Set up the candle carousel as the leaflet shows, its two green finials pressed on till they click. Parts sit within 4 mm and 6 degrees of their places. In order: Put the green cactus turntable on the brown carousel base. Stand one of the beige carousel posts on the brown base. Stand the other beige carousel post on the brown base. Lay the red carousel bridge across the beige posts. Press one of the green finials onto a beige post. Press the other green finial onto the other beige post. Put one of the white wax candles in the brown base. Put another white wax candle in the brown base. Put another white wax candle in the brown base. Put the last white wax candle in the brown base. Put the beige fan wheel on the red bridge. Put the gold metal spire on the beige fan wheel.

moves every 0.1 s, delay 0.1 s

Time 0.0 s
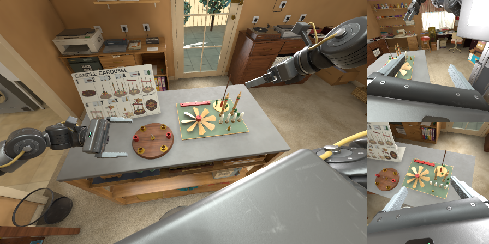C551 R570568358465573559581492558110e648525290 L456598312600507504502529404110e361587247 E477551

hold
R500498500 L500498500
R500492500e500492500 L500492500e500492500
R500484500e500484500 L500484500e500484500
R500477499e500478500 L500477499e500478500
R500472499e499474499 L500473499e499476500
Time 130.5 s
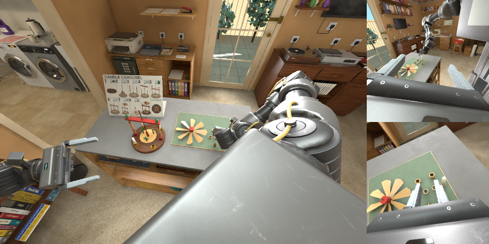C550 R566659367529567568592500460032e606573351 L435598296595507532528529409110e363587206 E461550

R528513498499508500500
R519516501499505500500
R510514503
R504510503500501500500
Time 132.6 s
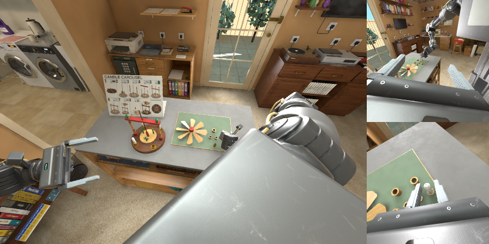C550 R578677372535567565588500452032e608590342 L435598296595507532529529409110e363587206 E461550

hold
hold
hold
hold
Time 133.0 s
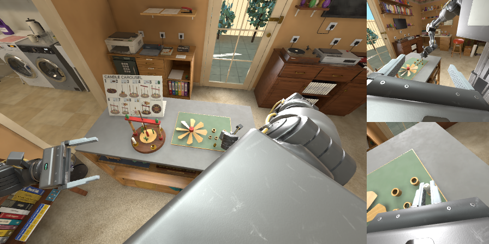C550 R578677372535567565588500452013e608590342 L435598296595507532529529408110e363587206 E461550

hold
hold
R500494499500499500500
R500488499e496485512
R500482500e496479514
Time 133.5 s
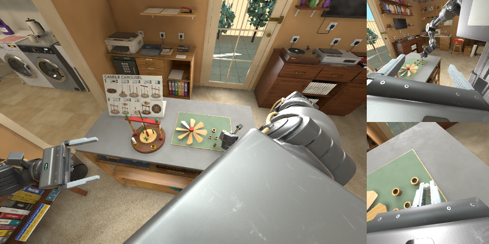C550 R578674372535567565588500453013e608587344 L435598296595507532528529409110e363587206 E461550

R497481499500499500500e498477513
R489483498500497500500e495477514
R479487497500495500500
R465491496500491500500e486489514
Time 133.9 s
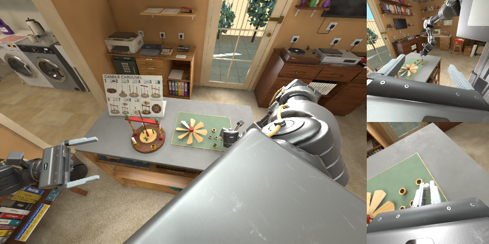C550 R573668372532567567590500457013e605578350 L435598296595507532528529409110e363587206 E461550

R453493494499488500500e484498513
R444494493499485500500e476506514
R442495493500484500500
R440496494500484500500
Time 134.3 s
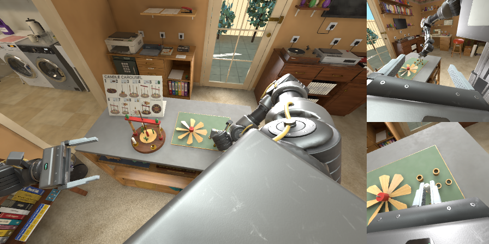C550 R556666370521568571596500472013e599578354 L435598296595507532528529408110e363587206 E461550

R440496494500484500500
R440496493500484500500
R439496494500483501500e463510512
R439496493499483500500e464509510
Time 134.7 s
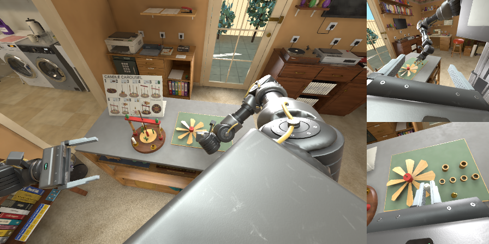C550 R528664366502567574600500497013e581584361 L435598296595507532528529408110e363587206 E461550

R439496493500483500500e464510508
R439497492500483500500e466510506
R439498492500482501500e467510504
R440497492500482501500e471510502
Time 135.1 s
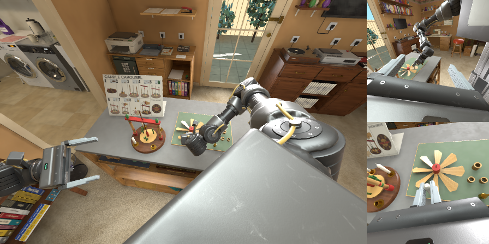C550 R507663364487568573598500518013e571587363 L435598296595507532529529408110e363587206 E461550

R440498492500482501500e473513499
R439498491500483500500e477518496
R441499492500483500500e482523490
R441499492500483501500e483527486
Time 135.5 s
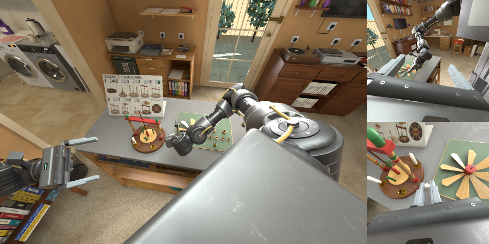C550 R483662360470568567591500541013e560593362 L435598296595507532529529409110e363587206 E461550

R442499492500483501500e485529485
R449499493500485501500e485525485
R456499495500488501500
R471507496500492500500
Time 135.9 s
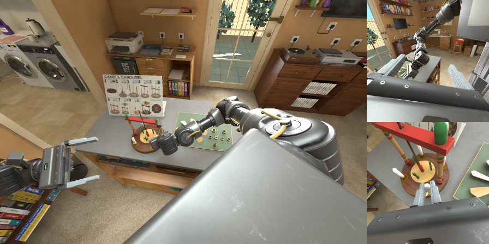C550 R460662357456567559580500560013e554605356 L435598296595507532529529409110e363587206 E461550

R482513497500495500500
R492513499500497500500
R498512499
R501506500
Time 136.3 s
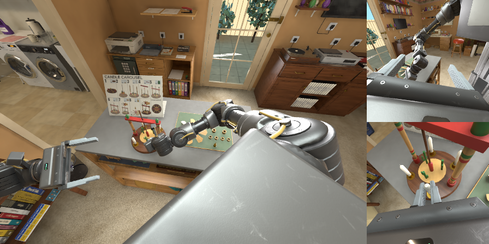C550 R454667356452568556576500565013e548607355 L435598296595507532529529408110e363587206 E461550

R501503500
hold
hold
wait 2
R500502500
